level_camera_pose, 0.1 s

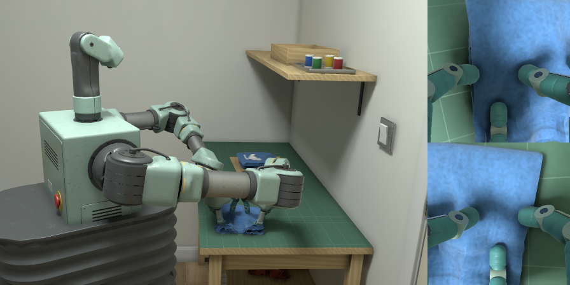R 162 641 1329, -18 86 47, 83 39 -40, 43, tips 0 -30 146, 26 15 147, -25 13 146. L 52 640 1330, 23 86 44, 86 -40 31, 43, tips 0 30 146, 26 -15 147, -24 -14 146. Base. Camera 672, 1 28 96, 100 -3 0
R541660582482586547583539460043t500500500i500500500m500500500 L513660582523586544586460531043t500500500i500500500m500500500 B500500500

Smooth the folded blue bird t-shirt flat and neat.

R540662579481586547583539461051m491507502 L513662578523586545586460532051m489494503
